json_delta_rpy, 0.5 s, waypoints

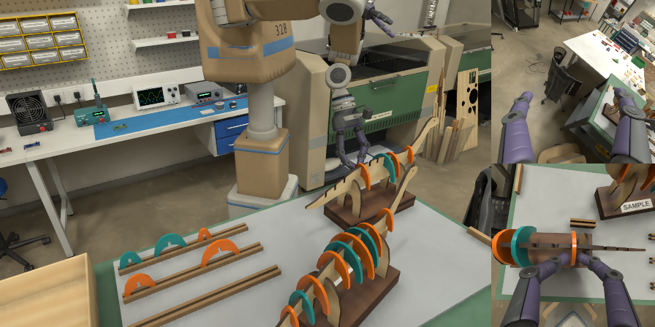R 369 -303 175, 31 -33 -89, -68 -73 4, 12, tips 0 -14 145, 0 14 147. L 425 294 437, 78 -35 -52, -12 -90 43, 126, tips 0 75 146, 0 -74 147. Base. Camera 381 -1117 619, -33 81 -49, 94 35 -6

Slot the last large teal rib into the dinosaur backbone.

{"right": {"position": {"x": -51.8, "y": -38.9, "z": 22.6}, "rotation": {"roll": 1.7, "pitch": 1.6, "yaw": -6.2}, "grip": 0.10, "thumb": {"thumb_x": 0.0, "thumb_y": -1.2, "thumb_z": 1.0}, "index": {"index_x": 0.0, "index_y": -0.2, "index_z": 0.0}}, "left": {"position": {"x": -0.4, "y": 0.4, "z": 0.0}, "rotation": {"roll": 0.0, "pitch": -0.1, "yaw": 0.0}}, "base": {"forward": 0.0, "left": -0.1, "turn_left": 0.0}}
